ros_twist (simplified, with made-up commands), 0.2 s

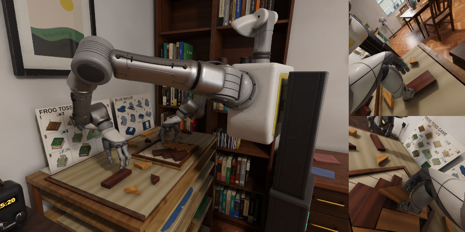R 491 53 86, 3 2 -100, 67 74 3, 39, tips 14 22 134, 26 78 136, 7 78 135, -11 46 60. L 460 410 89, -3 -2 -100, 98 19 -4, 54, tips 13 -15 134, 25 -85 135, 7 -86 136, -11 -43 71. Base. Camera -177 790 449, 63 -74 -22, -76 -65 1

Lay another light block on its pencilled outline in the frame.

right_twist: {linear: {x: -0.176, y: 0.203, z: 0.000}, angular: {x: 0.00, y: 0.00, z: 0.45}}
right_gripper: {position: 0.025}
right_thumb: {thumb_x: 0.000, thumb_y: 0.000, thumb_z: 0.000}
right_index: {index_x: 0.000, index_y: 0.000, index_z: 0.000}
right_middle: {middle_x: 0.000, middle_y: 0.000, middle_z: 0.000}
right_ring: {ring_x: 0.000, ring_y: 0.000, ring_z: 0.000}
left_twist: {linear: {x: -0.004, y: 0.079, z: -0.005}, angular: {x: 0.03, y: 0.02, z: 0.24}}
left_gripper: {position: 0.054}
left_thumb: {thumb_x: 0.000, thumb_y: 0.000, thumb_z: 0.000}
left_index: {index_x: 0.000, index_y: 0.000, index_z: 0.000}
left_middle: {middle_x: 0.000, middle_y: 0.000, middle_z: 0.000}
left_ring: {ring_x: 0.000, ring_y: 0.000, ring_z: 0.000}
cmd_vel: {linear: {x: 0.000, y: 0.000}, angular: {z: 0.00}}
